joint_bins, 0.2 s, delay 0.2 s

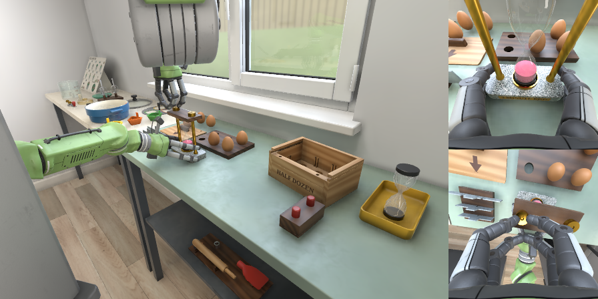R joints -30 23 52 30 132 130 -87, 551 74 180, 1 0 -100, -35 -94 0, 10, tips 18 -13 144, 18 13 145, -18 5 142, -18 -5 141. L joints -9 -7 -9 97 59 -31 39, 532 39 30, 77 -47 -42, -52 -85 0, 102, tips 18 63 149, 18 -55 151, -18 -72 146, -18 79 143. Torso joints 824. Base. Camera -190 -322 390, 87 25 -43, 26 -96 -4

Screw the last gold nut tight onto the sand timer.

128 141 106 138 127 131 214 0 128 128 128 128 128 128 128 129 129 128 127 128 128 128 128 128 128 128 128 176 128 128 128 128 128 128 128 128 128 128 128 128 128 128 128 128
